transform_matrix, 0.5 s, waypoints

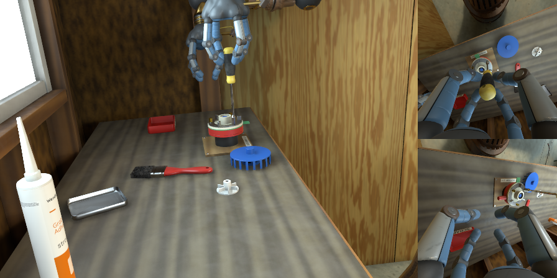R 633 -529 1143, 5 42 -91, 77 56 31, 53, tips 0 -36 178, 37 0 179, 0 36 179, -36 0 179. L 608 -274 1226, -1 0 -100, -33 94 0, 42, tips 0 31 179, 31 0 179, 0 -31 178, -30 0 179. Base. Camera 863 868 1383, -14 -94 -32, -98 18 -9
right matrix: -0.638 0.768 0.051 0.633 0.711 0.562 0.422 -0.529 0.296 0.306 -0.905 1.143; gripper: 0.053; thumb: 0.000 -0.036 0.178; index: 0.037 0.000 0.179; middle: 0.000 0.036 0.179; ring: -0.036 0.000 0.179
left matrix: -0.945 -0.327 -0.008 0.608 -0.327 0.945 0.002 -0.274 0.007 0.004 -1.000 1.226; gripper: 0.042; thumb: 0.000 0.031 0.179; index: 0.031 0.000 0.179; middle: 0.000 -0.031 0.178; ring: -0.030 0.000 0.179
base: 0.000 0.000 0.000

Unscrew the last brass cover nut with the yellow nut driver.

right matrix: -0.638 0.769 0.051 0.633 0.711 0.562 0.422 -0.529 0.295 0.305 -0.905 1.142; gripper: 0.052; index: 0.036 0.000 0.179; middle: -0.001 0.037 0.179
left matrix: -0.822 0.569 -0.008 0.608 0.569 0.822 0.003 -0.275 0.009 -0.002 -1.000 1.225; gripper: 0.041; thumb: 0.000 0.030 0.179; index: 0.030 0.000 0.179; middle: 0.000 -0.030 0.179; ring: -0.031 0.000 0.179
